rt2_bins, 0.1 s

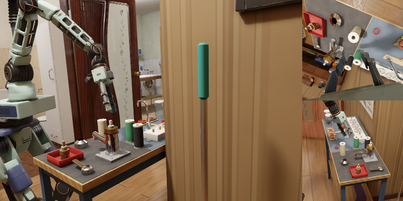R 548 -23 160, 32 -24 -92, -14 94 -30, 57. Camera 1028 -974 365, -28 94 -17, 96 28 -5

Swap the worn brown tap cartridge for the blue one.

0 123 138 125 112 136 164 149
